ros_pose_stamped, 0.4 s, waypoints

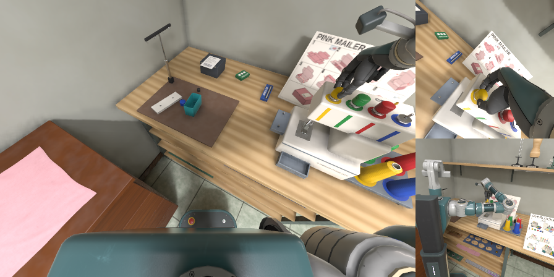R 439 -381 280, 0 -1 -100, 90 -43 1, 24, tips 15 25 124, 23 63 126, 6 65 126, -9 40 60, -21 39 54. Base. Head 0 59. Camera 120 -6 542, 52 0 -86, 0 -100 0
pose: {position: {x: 0.4393, y: -0.3813, z: 0.2798}, orientation: {x: 0.844, y: 0.536, z: -0.001, w: 0.004}}
gripper: {position: 0.0242}
thumb: {thumb_x: 0.0150, thumb_y: 0.0248, thumb_z: 0.1242}
index: {index_x: 0.0234, index_y: 0.0634, index_z: 0.1257}
middle: {middle_x: 0.0058, middle_y: 0.0647, middle_z: 0.1255}
ring: {ring_x: -0.0094, ring_y: 0.0399, ring_z: 0.0597}
little: {little_x: -0.0207, little_y: 0.0389, little_z: 0.0540}
base: {forward: 0.0000, left: 0.0000, turn_left: 0.000}
head: {pan: -0.001, tilt: 1.027}

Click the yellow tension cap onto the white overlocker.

pose: {position: {x: 0.4390, y: -0.3814, z: 0.2783}, orientation: {x: 0.844, y: 0.536, z: 0.000, w: -0.002}}
gripper: {position: 0.0259}
thumb: {thumb_x: 0.0150, thumb_y: 0.0236, thumb_z: 0.1243}
index: {index_x: 0.0236, index_y: 0.0645, index_z: 0.1256}
middle: {middle_x: 0.0059, middle_y: 0.0658, middle_z: 0.1255}
ring: {ring_x: -0.0095, ring_y: 0.0401, ring_z: 0.0589}
little: {little_x: -0.0197, little_y: 0.0387, little_z: 0.0542}
base: {forward: 0.0000, left: 0.0000, turn_left: 0.001}
